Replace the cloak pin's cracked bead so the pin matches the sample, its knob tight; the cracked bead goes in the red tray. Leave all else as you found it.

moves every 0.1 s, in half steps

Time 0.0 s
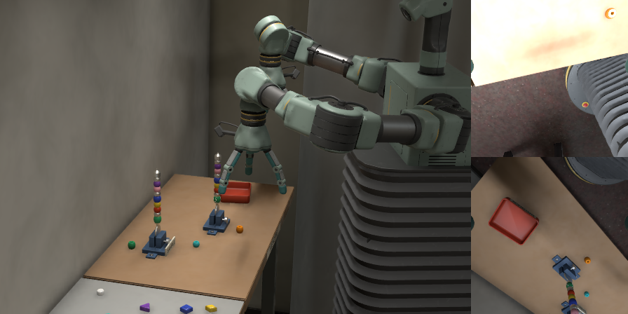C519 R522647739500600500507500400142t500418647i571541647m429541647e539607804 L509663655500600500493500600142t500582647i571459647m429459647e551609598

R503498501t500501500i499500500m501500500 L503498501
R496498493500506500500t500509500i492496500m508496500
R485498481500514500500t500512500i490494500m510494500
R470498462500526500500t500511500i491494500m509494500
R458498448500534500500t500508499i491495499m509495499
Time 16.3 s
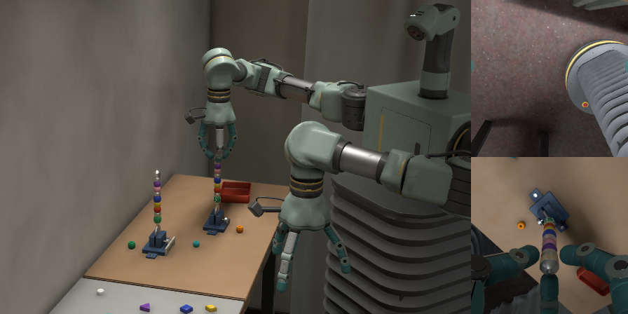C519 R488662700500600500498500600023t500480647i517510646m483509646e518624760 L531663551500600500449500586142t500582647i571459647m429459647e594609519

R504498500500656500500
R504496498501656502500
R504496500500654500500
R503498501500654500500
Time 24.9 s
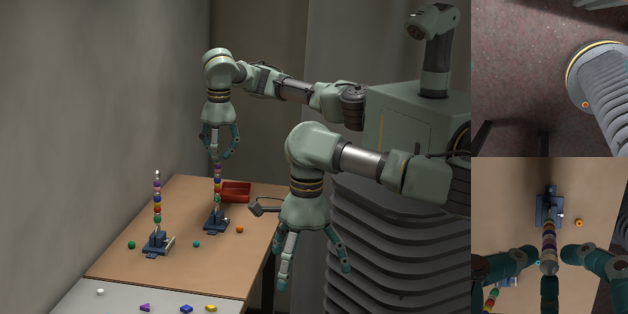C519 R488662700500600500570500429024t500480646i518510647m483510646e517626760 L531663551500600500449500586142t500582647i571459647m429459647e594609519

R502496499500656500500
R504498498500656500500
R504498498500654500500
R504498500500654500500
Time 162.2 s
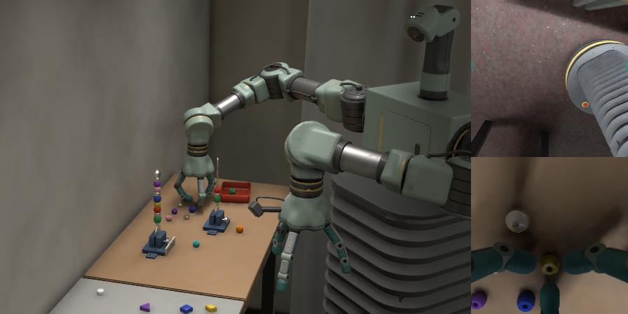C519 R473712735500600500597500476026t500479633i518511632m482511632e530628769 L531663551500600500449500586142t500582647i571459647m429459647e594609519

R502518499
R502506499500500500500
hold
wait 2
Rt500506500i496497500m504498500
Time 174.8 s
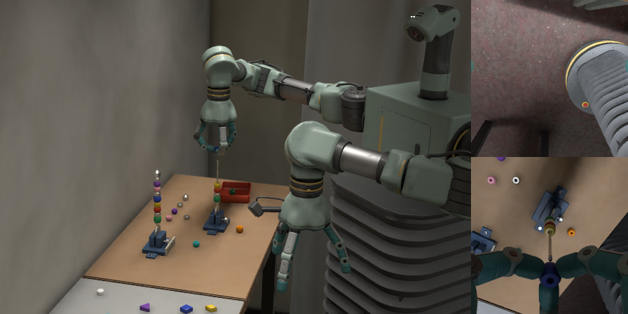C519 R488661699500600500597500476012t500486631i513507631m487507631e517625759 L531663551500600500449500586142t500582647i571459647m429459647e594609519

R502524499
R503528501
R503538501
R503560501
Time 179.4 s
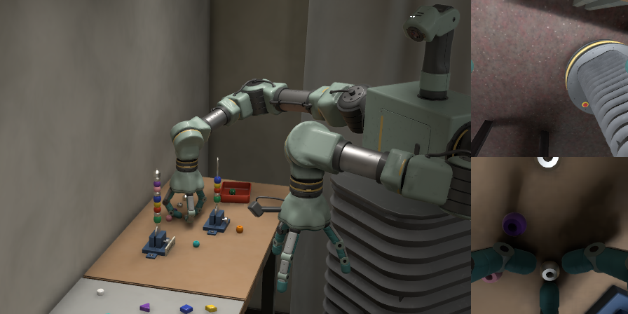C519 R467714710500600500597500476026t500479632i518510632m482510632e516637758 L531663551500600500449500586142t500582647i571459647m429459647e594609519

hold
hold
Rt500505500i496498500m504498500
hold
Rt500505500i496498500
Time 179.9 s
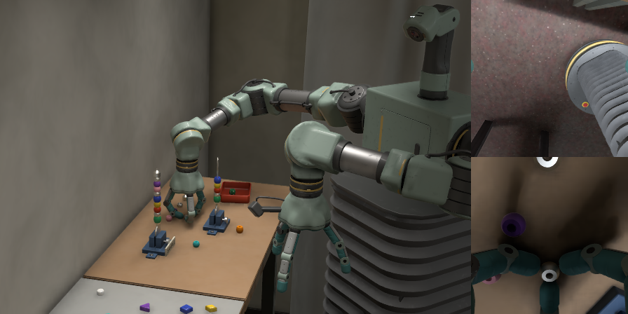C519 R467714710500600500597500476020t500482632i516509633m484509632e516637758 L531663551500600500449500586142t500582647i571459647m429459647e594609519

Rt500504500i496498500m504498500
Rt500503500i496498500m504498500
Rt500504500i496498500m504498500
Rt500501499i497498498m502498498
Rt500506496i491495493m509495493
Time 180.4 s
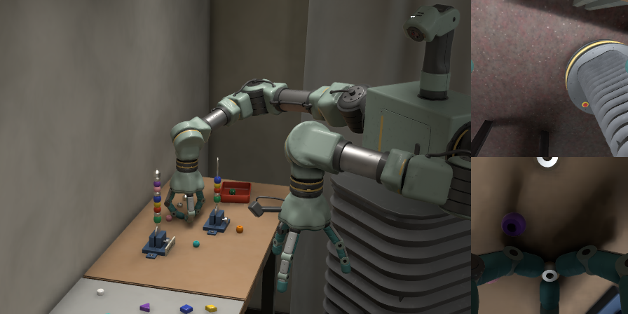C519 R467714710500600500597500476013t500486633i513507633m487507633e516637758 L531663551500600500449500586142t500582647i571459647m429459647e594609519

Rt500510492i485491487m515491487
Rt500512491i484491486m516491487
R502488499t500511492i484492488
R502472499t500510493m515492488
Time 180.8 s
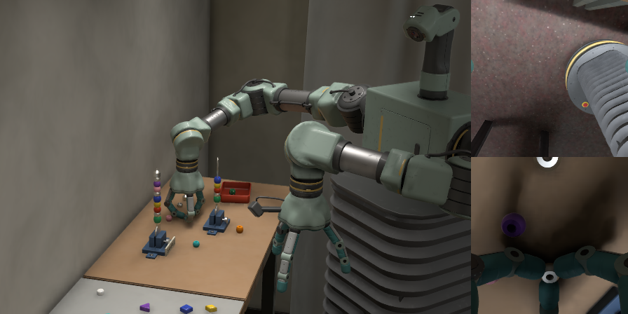C519 R467714710500600500597500476010t500487631i512506631m488506631e516637758 L531663551500600500449500586142t500582647i571459647m429459647e594609519

R502444499
R503412501
R504384500
R508368498
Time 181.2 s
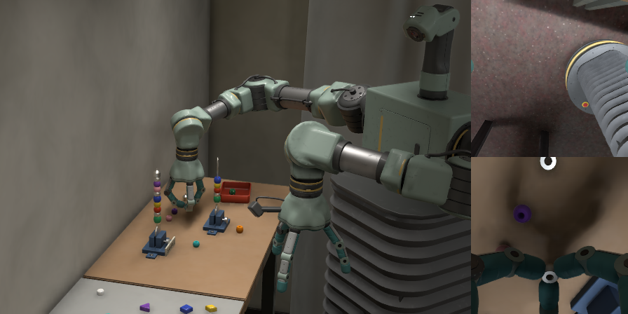C519 R467703710500600500597500476010t500487631i512506631m488506631e517634759 L531663551500600500449500586142t500582647i571459647m429459647e594609519

R511364496
R519362492
R526364488
R534366484
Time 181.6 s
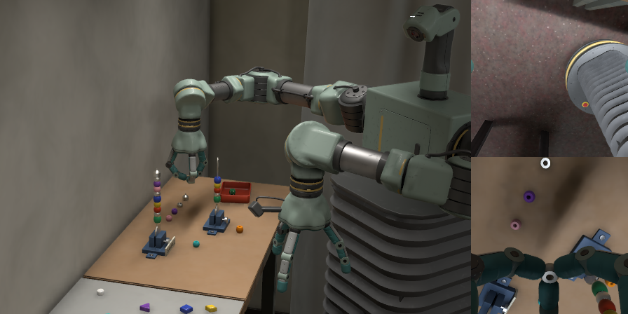C519 R468685710499600500597501476010t500487631i512506631m488506631e518629760 L531663551500600500449500586142t500582647i571459647m429459647e594609519

R543370479
R555376472
R569394464
R586420458
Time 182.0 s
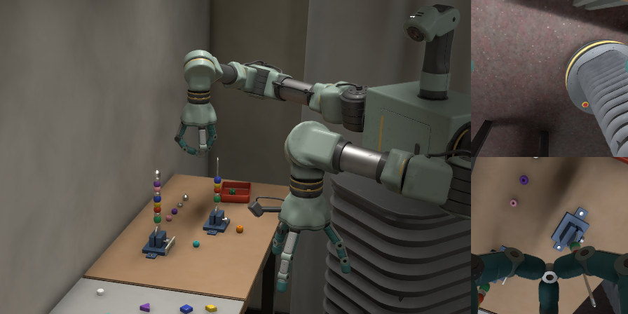C519 R476663706499600500597501476010t500487631i512506631m488506631e517626759 L531663551500600500449500586142t500582647i571459647m429459647e594609519

R587458459
R570494469
R546514480
R524516489
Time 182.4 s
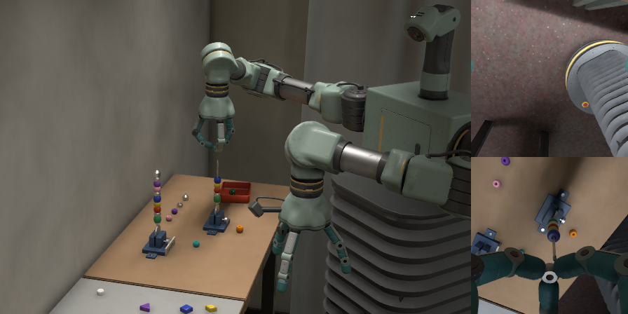C519 R486659700499600500597501476010t500487631i512506631m488506631e517625759 L531663551500600500449500586142t500582647i571459647m429459647e594609519

hold
hold
hold
Rm516493488
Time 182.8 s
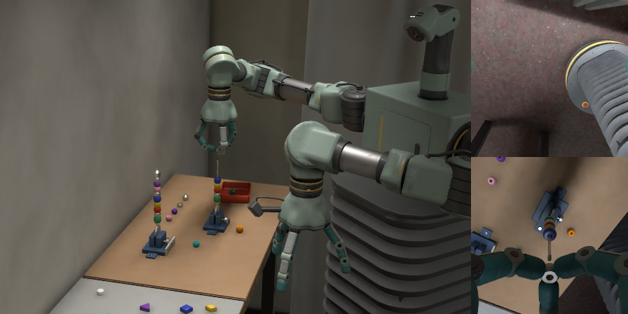C519 R488661699500600500597500476010t500487631i512506631m488506631e517625759 L531663551500600500449500586142t500582647i571459647m429459647e594609519

R503498501
R503506501
R502514499
R502518499
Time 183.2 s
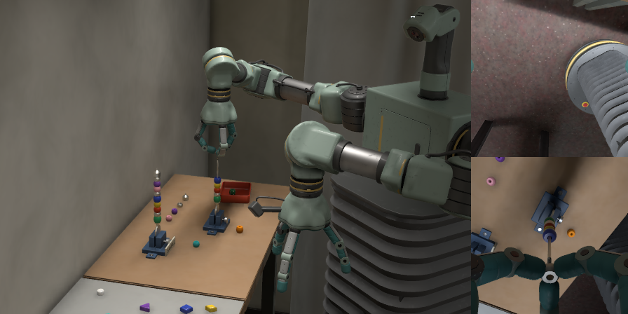C519 R488662700500600500597500476010t500487631i512506631m489506631e517625759 L531663551500600500449500586142t500582647i571459647m429459647e594609519

R502520499
R504522498
R504528498
R504544498
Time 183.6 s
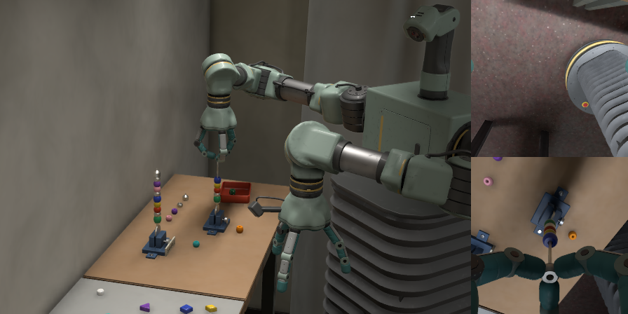C519 R488666699500600500597500476010t500487631i512506631m489506631e518626760 L531663551500600500449500586142t500582647i571459647m429459647e594609519

R503562501
R503566501
R503558501
R504538498
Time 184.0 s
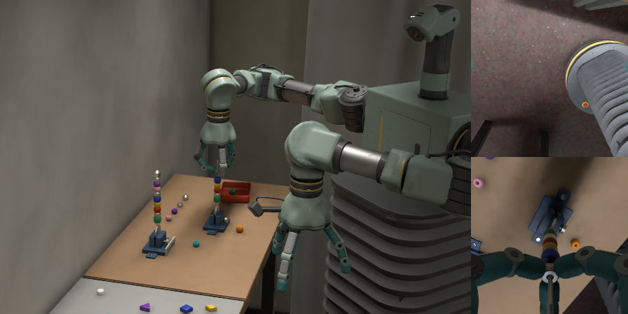C519 R488676700500600500597500476010t500487631i512506631m489507631e519628761 L531663551500600500449500586142t500582647i571459647m429459647e594609519

R504518498
hold
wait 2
R503496501500498500500t500507496i488494492m513494491
R503496501500496500500t500502498i495498497m505498497
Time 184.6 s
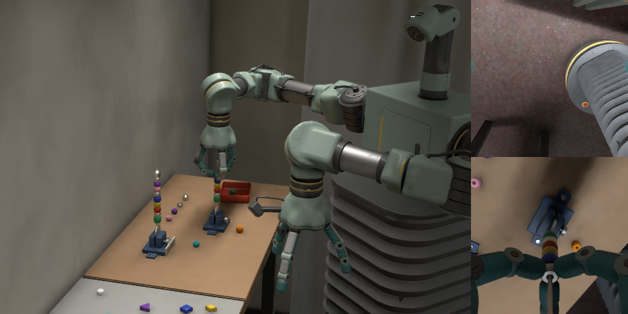C519 R488678699500600500597500476010t500487631i512506631m489507631e520628762 L531663551500600500449500586142t500582647i571459647m429459647e594609519

Rt500499500i501500500m499500500
R502494499500500500500t500498500i502501500m498501500
R504478498t500497500i502501500m497502500
R504456498t500496499i503502499m497502499
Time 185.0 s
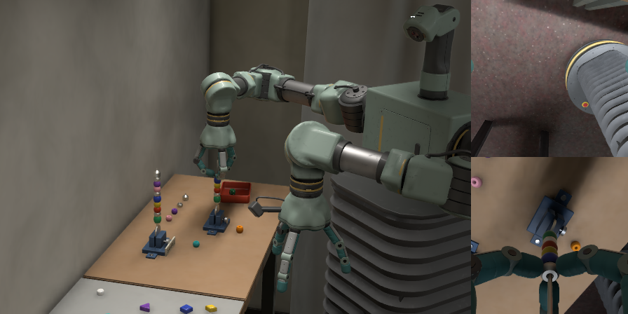C519 R488677700500600500597500477015t500485631i514507632m486508632e520628762 L531663551500600500449500586142t500582647i571459647m429459647e594609519

R504420500500502500500t500495500i504503500m496503500
R498394501t500496501m496502501
R473392508
R440410512t500498501i501501501e468478470 Le496500502
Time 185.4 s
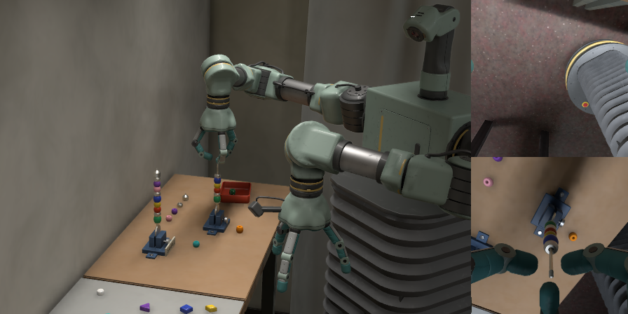C519 R487664700500600500597500476024t500480632i518510632m482510632e517626760 L531663551500600500449500586142t500582647i571459647m429459647e594609519

R409456517
R392504523
R390552523
R399584523
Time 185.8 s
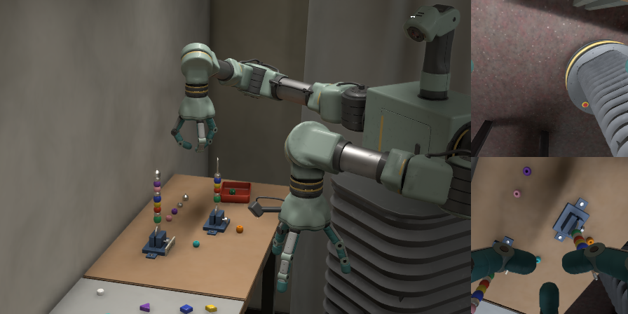C519 R472661703501600500597499476026t500479632i518510633m482510632e513625755 L531663551500600500449500586142t500582647i571459647m429459647e594609519

R415608519
R432620517
R448630513
R460636510
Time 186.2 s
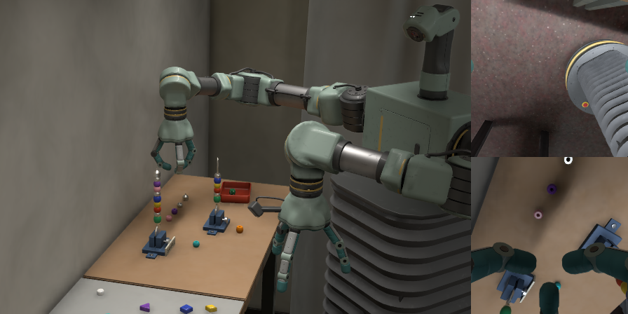C519 R459679706501600500597499476026t500479632i518510633m482510632e511630752 L531663551500600500449500586142t500582647i571459647m429459647e594609519

R473638505
R485634501
R494614501
R500588500
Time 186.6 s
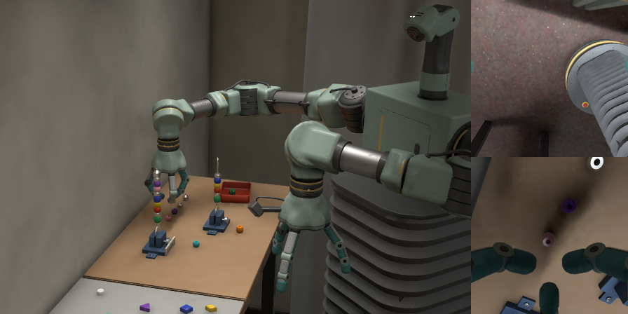C519 R455698707501600500597499476026t500479632i518510633m482510632e510638751 L531663551500600500449500586142t500582647i571459647m429459647e594609519

R503552501
hold
hold
hold
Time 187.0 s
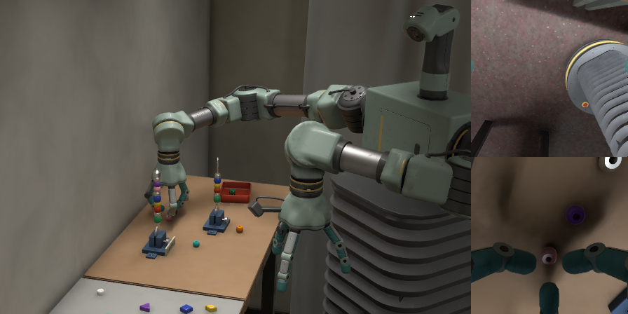C519 R455707707500600500597500476026t500479632i518510633m482510632e510640750 L531663551500600500449500586142t500582647i571459647m429459647e594609519

hold
R502510499
R500524500
R500536500
R502536499
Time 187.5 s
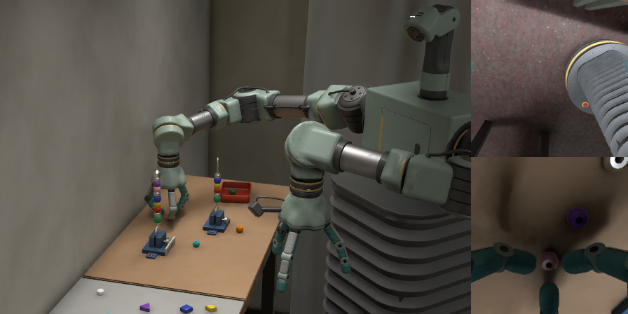C519 R455710707500600500597500476026t500479632i518510633m482510632e510642750 L531663551500600500449500586142t500582647i571459647m429459647e594609519

R503526501
hold
hold
hold
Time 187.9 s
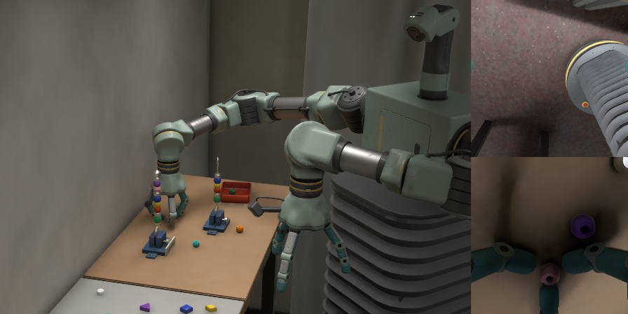C519 R455714707500600500597500476026t500479632i518510633m482510632e510643750 L531663551500600500449500586142t500582647i571459647m429459647e594609519

hold
Rt500505500i496498500m504498500
hold
Rt500505500i495498500m504498500
Rt500504500i496497500m504498500
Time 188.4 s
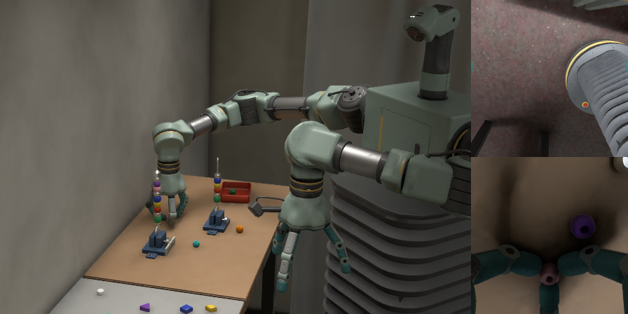C519 R455714707500600500597500476017t500484632i514508633m485508633e510643750 L531663551500600500449500586142t500582647i571459647m429459647e594609519

Rt500503500i496497500m504498500
Rt500504500i498499500m504498500
Rt500503498i494497496m506497496
R502498499t500508494i487493490m512493490
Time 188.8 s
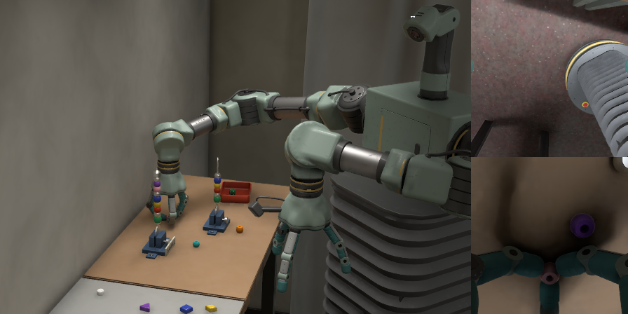C519 R455714707500600500597500476013t500486633i513507633m487507633e510643749 L531663551500600500449500586142t500582647i571459647m429459647e594609519

Rt500511491i482490485m517490485
Ri483491486m516491487
R504486498i484492487
R504466498
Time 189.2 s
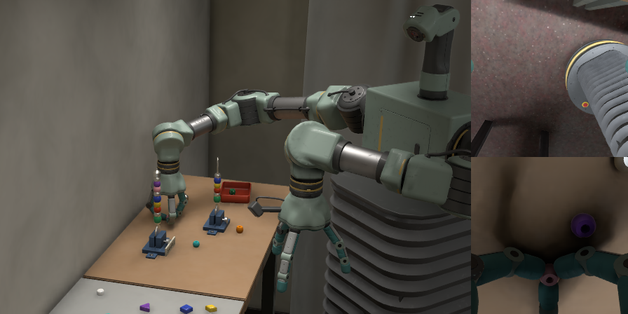C519 R455714707500600500597500476010t500487631i512507631m488506631e510643749 L531663551500600500449500586142t500582647i571459647m429459647e594609519

R503436501t500509494
R503400501
R507374501
R512358498
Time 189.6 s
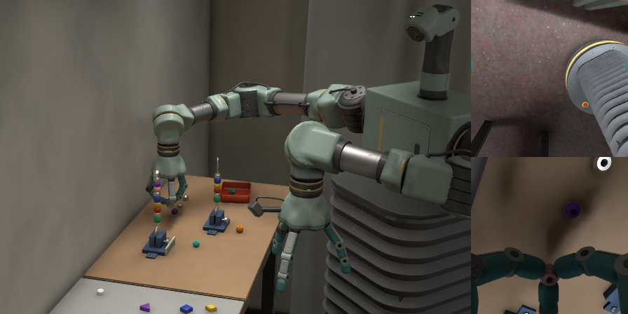C519 R455699707500600500597500476010t500487631i511507631m488506631e510638751 L531663551500600500449500586142t500582647i571459647m429459647e594609519

R522354495
R533354493
R547358490
R561362487
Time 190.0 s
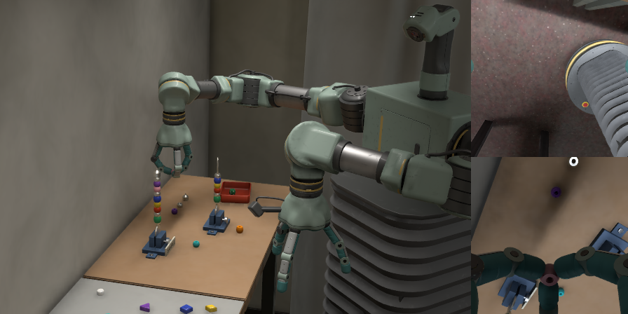C519 R460677706500600500597500476010t500487631i511507631m488506631e511631753 L531663551500600500449500586142t500582647i571459647m429459647e594609519

R578372485500500500500
R594384481
R610408477
R623438474
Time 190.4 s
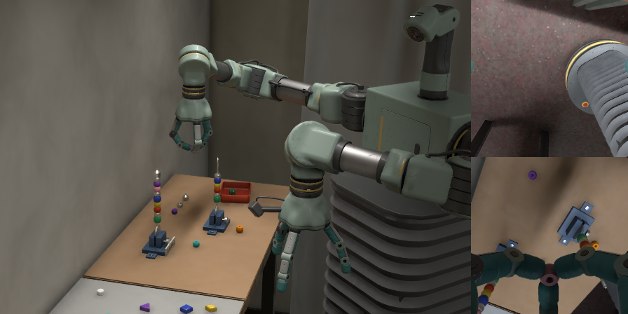C519 R474660703499600500597501476010t500487631i511507631m488506631e513625756 L531663551500600500449500586142t500582647i571459647m429459647e594609519

R616472475
R592506482
R560520488
R530520493
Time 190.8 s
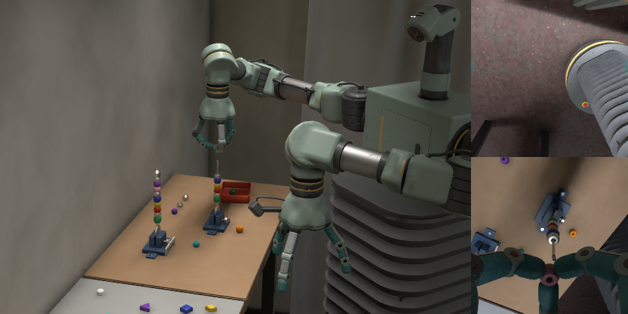C519 R487660700499600500597501476010t500487631i511507631m488506631e517624759 L531663551500600500449500586142t500582647i571459647m429459647e594609519

hold
Rm516493488
R504498500
hold
hold
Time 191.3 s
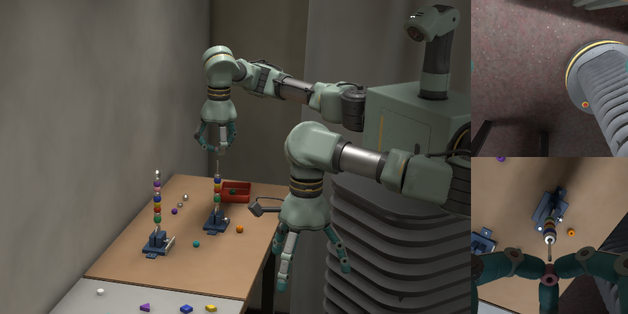C519 R488661700500600500597500476010t500487631i512507631m488506631e517625759 L531663551500600500449500586142t500582647i571459647m429459647e594609519

hold
R502508499
R502516499
R504522498
R504524500
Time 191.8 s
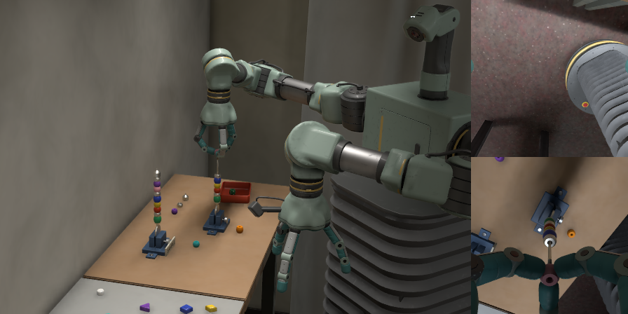C519 R488663700500600500597500476010t500487631i512507631m488506631e517625760 L531663551500600500449500586142t500582647i571459647m429459647e594609519

R504534500
R503546501
R502556499
R502558499
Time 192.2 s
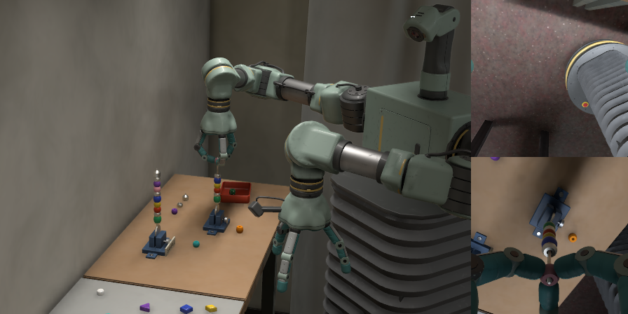C519 R488669700500600500597500476010t500487631i512507631m488506631e519626761 L531663551500600500449500586142t500582647i571459647m429459647e594609519

R504542498
R504522500
hold
hold
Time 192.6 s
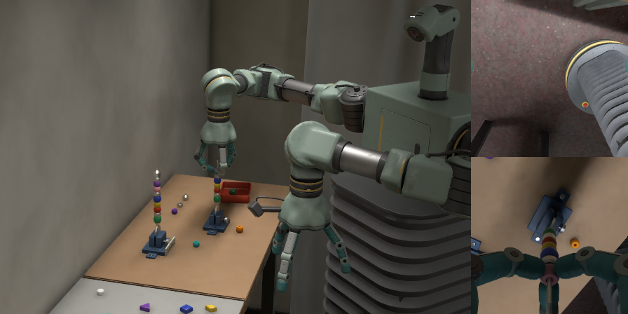C519 R488675700500600500597500476010t500487631i512507631m488506631e520627762 L531663551500600500449500586142t500582647i571459647m429459647e594609519

hold
R502498499500498500500t500507496i488494491m513495491
R502498499500496500500t500502498i495498497m505498497
R502498499500498500500t500499500i501500500m499500500
R502494499t500498500i501501500m498501500
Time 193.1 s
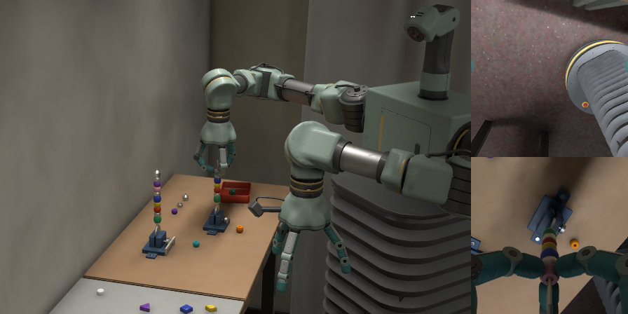C519 R488675700500600500597500477013t500485631i513507632m486507632e520627762 L531663551500600500449500586142t500582647i571459647m429459647e594609519

R504478498500502500500t500497500i502501500m498501500
R502456499t500496499i503502499m497502499
R503422501t500494500i505503500m496503500
R496398505t500496501
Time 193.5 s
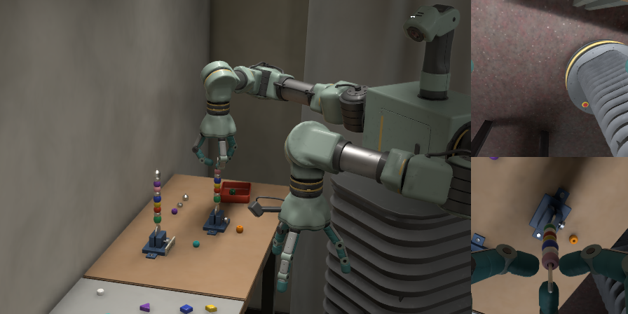C519 R488668700500600500597500477023t500480631i517509632m483509632e519627761 L531663551500600500449500586142t500582647i571459647m429459647e594609519

R469402522m498502501
R438430541
R412478557
R400522563
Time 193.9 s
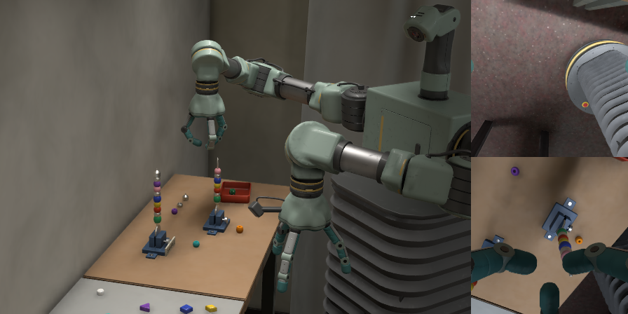C519 R478659706501600500597499476026t500479632i519511632m482511632e517624759 L531663551500600500449500586142t500582647i571459647m429459647e594609519

R404560562
R414586556
R428606548
R441618539
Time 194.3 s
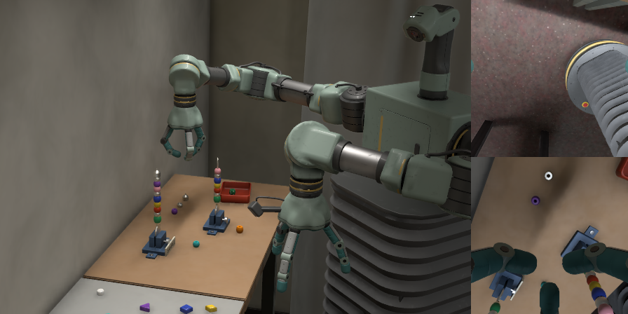C519 R466670714501600500597499477026t500479632i519511632m482511632e517627759 L531663551500600500449500586142t500582647i571459647m429459647e594609519

R454626532
R465632524
R477634517
R487632509
